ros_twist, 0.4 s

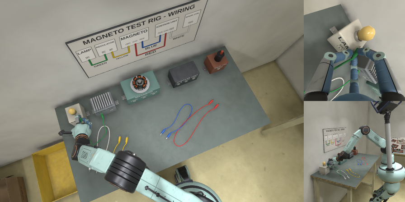R 558 360 919, 80 0 -61, 30 -87 40, 12, tips 0 -12 146, 15 8 147, -12 6 146. Base. Camera 179 115 2003, 29 -13 -95, -38 -93 1

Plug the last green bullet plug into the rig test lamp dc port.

twist: {linear: {x: -0.026, y: 0.004, z: 0.010}, angular: {x: -0.01, y: -0.02, z: 0.01}}
gripper: {position: 0.000}
thumb: {thumb_x: 0.000, thumb_y: 0.009, thumb_z: -0.005}
index: {index_x: -0.009, index_y: -0.006, index_z: -0.007}
middle: {middle_x: 0.010, middle_y: -0.006, middle_z: -0.006}
cmd_vel: {linear: {x: 0.000, y: 0.000}, angular: {z: 0.000}}
